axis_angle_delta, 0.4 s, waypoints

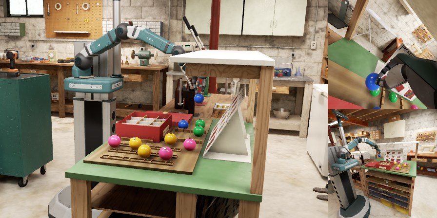R 213 734 1041, 1 4 -100, 22 97 4, 1, tips 15 35 125, 16 58 126, 6 44 67. Base. Camera 1992 893 1308, -96 -19 -20, -20 98 3

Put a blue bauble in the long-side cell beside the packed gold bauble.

position: 12.0 -7.5 1.1; rotation: -0.03 0.01 -1.00 10.6; gripper: 0.0; thumb: 0.1 0.6 -0.2; index: 0.1 -0.6 -0.2; middle: 0.0 0.0 0.0
